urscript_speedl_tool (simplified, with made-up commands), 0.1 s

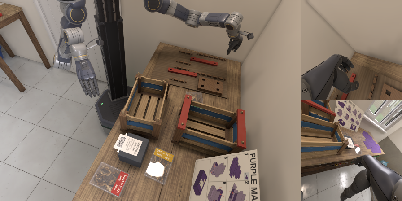R -244 632 581, 0 100 0, 44 0 -90, 96, tips 15 -12 123, 21 106 124, 4 106 125, -13 107 122, -28 104 102. L 537 598 887, 0 100 -1, -79 0 -61, 45, tips 15 -17 124, 21 -77 125, 4 -77 125, -12 -78 122, -28 -80 109. Base. Camera 826, 5 78 62, 100 -6 0

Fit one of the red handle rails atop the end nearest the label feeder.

right: speedl(in_tool([0.000, 0.000, 0.000, 0.00, 0.00, 0.00]), a=5)
right: rq_move(0)
right: set_thumb([0.000, 0.000, 0.000])
right: set_index([0.000, 0.000, 0.000])
right: set_middle([0.000, 0.000, 0.000])
right: set_ring([0.000, 0.000, 0.000])
right: set_little([0.000, 0.000, 0.000])
left: speedl(in_tool([0.095, -0.188, 0.061, -0.05, -0.04, -1.01]), a=5)
left: rq_move(130)
left: set_thumb([0.000, 0.000, 0.000])
left: set_index([0.000, 0.000, 0.000])
left: set_middle([0.000, 0.000, 0.000])
left: set_ring([0.000, 0.000, 0.000])
left: set_little([0.000, 0.000, 0.000])
set_base([0.000, 0.000, 0.00])
